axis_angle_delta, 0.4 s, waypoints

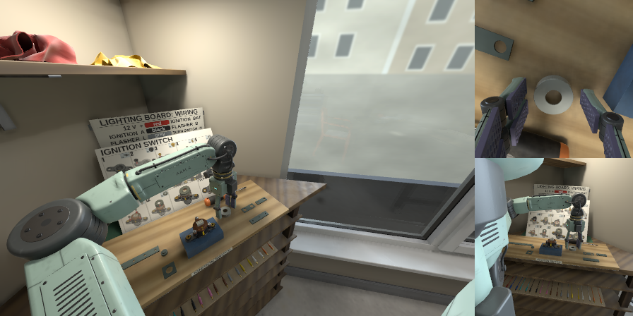R 636 -214 44, 0 0 -100, -44 90 0, 58. Base. Camera 236 -44 483, 77 -43 -47, -48 -87 0

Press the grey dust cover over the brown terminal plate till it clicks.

position: 0.0 0.0 -0.1; rotation: -0.61 -0.47 0.64 0.1; gripper: 2.6
base: 0.0 0.0 0.0
